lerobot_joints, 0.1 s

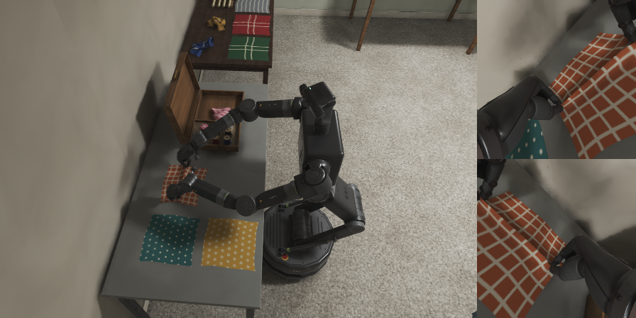R joints 81 11 -97 45 66 -45 39, 692 -77 833, -1 0 -100, 99 15 -1, 0, tips 14 38 125, 17 50 125, 6 45 63, -10 43 56, -22 42 51. L joints 65 12 -52 45 41 -56 13, 700 135 835, -1 1 -100, -98 22 1, 0, tips 15 -41 125, 17 -53 126, 7 -45 63, -10 -43 56, -22 -42 51. Torso joints 292. Base. Camera 285 1045 2336, 6 -62 -78, -100 -7 -2
{"right_j1.pos": 81.0, "right_j2.pos": 10.6, "right_j3.pos": -96.7, "right_j4.pos": 45.5, "right_j5.pos": 65.8, "right_j6.pos": -44.6, "right_j7.pos": 38.6, "right_grip.pos": 0, "right_thumb_x.pos": 14.3, "right_thumb_y.pos": 37.9, "right_thumb_z.pos": 125.1, "right_index_x.pos": 16.8, "right_index_y.pos": 49.8, "right_index_z.pos": 125.2, "right_middle_x.pos": 6.5, "right_middle_y.pos": 45.0, "right_middle_z.pos": 62.5, "right_ring_x.pos": -9.8, "right_ring_y.pos": 43.2, "right_ring_z.pos": 56.1, "right_little_x.pos": -21.7, "right_little_y.pos": 41.6, "right_little_z.pos": 50.9, "left_j1.pos": 65.4, "left_j2.pos": 12.2, "left_j3.pos": -51.6, "left_j4.pos": 45.4, "left_j5.pos": 41.3, "left_j6.pos": -55.9, "left_j7.pos": 13.2, "left_grip.pos": 0, "left_thumb_x.pos": 15.3, "left_thumb_y.pos": -40.9, "left_thumb_z.pos": 125.1, "left_index_x.pos": 16.7, "left_index_y.pos": -53.4, "left_index_z.pos": 126.2, "left_middle_x.pos": 6.5, "left_middle_y.pos": -45.0, "left_middle_z.pos": 62.9, "left_ring_x.pos": -9.9, "left_ring_y.pos": -43.2, "left_ring_z.pos": 55.9, "left_little_x.pos": -21.8, "left_little_y.pos": -41.6, "left_little_z.pos": 50.6, "t1.pos": 292.5, "forward.pos": 0.0, "left.pos": 0.0, "turn_left.pos": 0.0}

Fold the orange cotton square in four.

{"right_j1.pos": 81.5, "right_j2.pos": 11.4, "right_j3.pos": -96.8, "right_j4.pos": 47.2, "right_j5.pos": 65.0, "right_j6.pos": -44.9, "right_j7.pos": 39.8, "right_grip.pos": 0, "right_thumb_x.pos": 19.1, "right_thumb_y.pos": 69.3, "right_thumb_z.pos": 110.5, "right_index_x.pos": 23.1, "right_index_y.pos": 21.1, "right_index_z.pos": 109.6, "right_middle_x.pos": 6.5, "right_middle_y.pos": 44.8, "right_middle_z.pos": 63.1, "right_ring_x.pos": -9.9, "right_ring_y.pos": 43.4, "right_ring_z.pos": 56.0, "right_little_x.pos": -21.3, "right_little_y.pos": 41.4, "right_little_z.pos": 51.4, "left_j1.pos": 65.5, "left_j2.pos": 12.6, "left_j3.pos": -51.5, "left_j4.pos": 46.4, "left_j5.pos": 41.2, "left_j6.pos": -56.7, "left_j7.pos": 13.5, "left_grip.pos": 0, "left_thumb_x.pos": 18.8, "left_thumb_y.pos": -71.5, "left_thumb_z.pos": 110.4, "left_index_x.pos": 23.0, "left_index_y.pos": -22.8, "left_index_z.pos": 110.5, "left_middle_x.pos": 6.6, "left_middle_y.pos": -45.1, "left_middle_z.pos": 62.9, "left_ring_x.pos": -10.2, "left_ring_y.pos": -42.8, "left_ring_z.pos": 55.5, "left_little_x.pos": -21.4, "left_little_y.pos": -41.6, "left_little_z.pos": 50.6, "t1.pos": 292.5, "forward.pos": 0.0, "left.pos": 0.0, "turn_left.pos": 0.0}
